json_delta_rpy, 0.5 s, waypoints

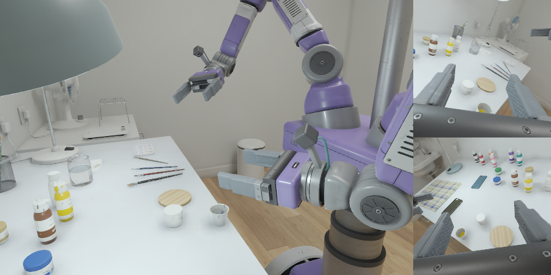R 426 -227 1019, 68 64 -36, 64 -76 -13, 94. L 428 97 929, 57 -82 -6, -80 -57 18, 79. Camera 619 515 1130, -29 -91 -29, -95 31 -3

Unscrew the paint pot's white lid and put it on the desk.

{"right": {"position": {"x": 54.4, "y": 101.6, "z": -74.4}, "rotation": {"roll": -20.4, "pitch": 16.8, "yaw": 16.6}, "grip": 0.85}, "left": {"position": {"x": 31.3, "y": -35.0, "z": -71.1}, "rotation": {"roll": 3.0, "pitch": -9.7, "yaw": 15.8}, "grip": 0.81}}
